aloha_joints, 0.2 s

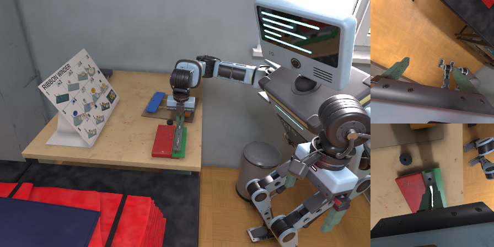R joints 126 44 -78 101 92 -101 167, 540 -223 64, 0 0 -100, -94 35 0, 5. L joints 20 123 38 99 125 -100 28, 443 402 255, 0 0 -100, 0 -100 0, 110. Torso joints 253. Base. Camera 819 681 698, -26 -79 -56, -96 29 4
[0.350, 2.147, 0.657, 1.733, 2.175, -1.753, 0.491, 1.00, 2.193, 0.764, -1.367, 1.760, 1.598, -1.761, 2.922, 0.05, 0.253, 0.000, 0.000, 0.000]

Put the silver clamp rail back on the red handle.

[0.350, 2.146, 0.657, 1.733, 2.175, -1.753, 0.492, 1.00, 2.182, 0.763, -1.371, 1.747, 1.582, -1.748, 2.909, 0.00, 0.253, 0.000, 0.000, 0.000]
